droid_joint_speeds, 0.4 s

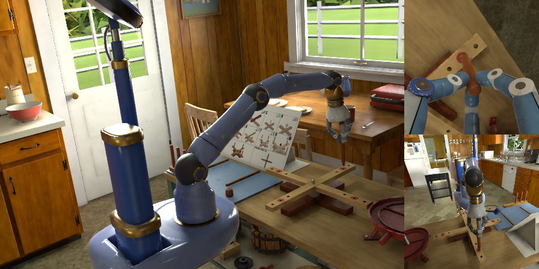R joints 3 51 -16 46 13 73 54, 710 -104 1001, 20 -3 -98, 35 -93 10, 10, tips 0 -12 146, 12 7 146, -11 7 146. Torso joints 497. Base. Camera -651 -1132 1617, 53 79 -31, 80 -59 -11

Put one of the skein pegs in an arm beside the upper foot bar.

[0.01, 0.05, 0.00, -0.09, -0.01, 0.08, 0.01, 0.94, 0.000, 0.000, 0.000, 0.000, 0.000, 0.000, 0.000, 0.000, 0.000, 0.000, 0.000, 0.000, 0.000]
